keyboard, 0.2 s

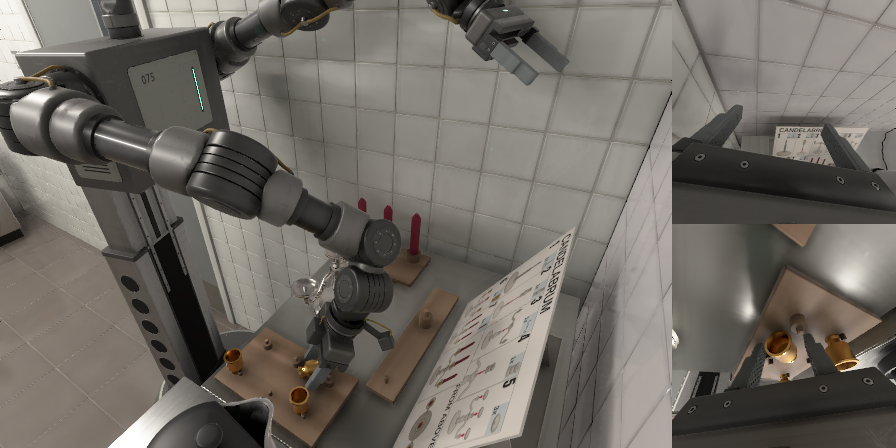R -76 606 444, -47 88 -4, 9 0 -100, 54. L 316 136 626, 58 53 -62, -72 -2 -70, 110. Camera 1507, -3 54 84, 100 5 0

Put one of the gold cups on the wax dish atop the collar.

R> x40
